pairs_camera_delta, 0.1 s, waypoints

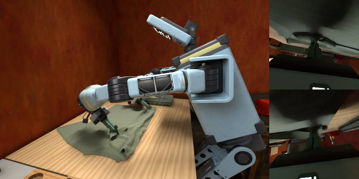R 99 129 1217, 78 62 -12, 30 -20 93, 4. L -116 206 820, 70 71 -7, 30 -20 93, 4. Base. Camera 427, 1 -98 -21

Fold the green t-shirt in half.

R: position x=-3 y=+3 z=+1 rotation rx=-0.2 ry=+0.0 rz=-0.9 grip=-1 | L: position x=-4 y=+5 z=+2 rotation rx=+0.2 ry=+0.1 rz=+0.5 grip=-1
